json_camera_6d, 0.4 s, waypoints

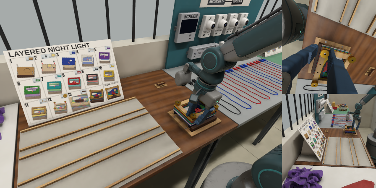R 200 79 627, -11 73 68, -51 -63 59, 33. Base. Camera 503, 5 -81 -59
{"arm": {"position": [0.200, 0.079, 0.627], "rotation": [-0.856, 0.277, -0.437, -0.506, -0.627, 0.593], "gripper": 0.033}, "base": [0.000, 0.000, 0.000]}

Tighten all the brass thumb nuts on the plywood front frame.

{"arm": {"position": [0.200, 0.079, 0.627], "rotation": [-0.856, 0.276, -0.436, -0.504, -0.628, 0.593], "gripper": 0.000}, "base": [0.000, 0.000, 0.000]}
